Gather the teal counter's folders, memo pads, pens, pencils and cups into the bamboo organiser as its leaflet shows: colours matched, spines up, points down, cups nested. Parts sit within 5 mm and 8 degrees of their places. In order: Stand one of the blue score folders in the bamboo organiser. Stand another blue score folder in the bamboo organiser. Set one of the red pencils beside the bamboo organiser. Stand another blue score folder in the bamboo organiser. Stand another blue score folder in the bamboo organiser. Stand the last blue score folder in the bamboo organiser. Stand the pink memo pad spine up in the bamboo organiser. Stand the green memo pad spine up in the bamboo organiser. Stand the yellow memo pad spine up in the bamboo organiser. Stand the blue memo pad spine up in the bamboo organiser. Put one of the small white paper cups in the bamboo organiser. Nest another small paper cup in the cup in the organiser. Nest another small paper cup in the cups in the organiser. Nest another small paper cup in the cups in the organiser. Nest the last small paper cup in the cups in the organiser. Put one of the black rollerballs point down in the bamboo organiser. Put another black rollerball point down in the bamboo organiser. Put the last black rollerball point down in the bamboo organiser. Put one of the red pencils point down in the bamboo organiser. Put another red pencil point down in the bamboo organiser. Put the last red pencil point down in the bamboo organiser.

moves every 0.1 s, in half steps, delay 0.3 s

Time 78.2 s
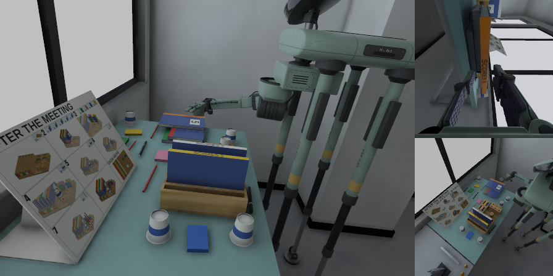C524 R489613573459500409500400500036e586586580

R482500458
R483500463
R487500472
hold
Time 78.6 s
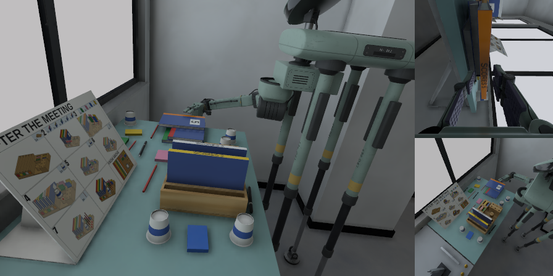C524 R487613566459500409500400500036e586583581

R499500494
R500500500
R500500500500500500472
hold
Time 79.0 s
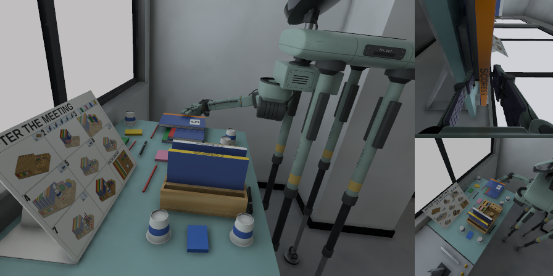C524 R484613562459500409500400500036e586583581

hold
hold
hold
hold
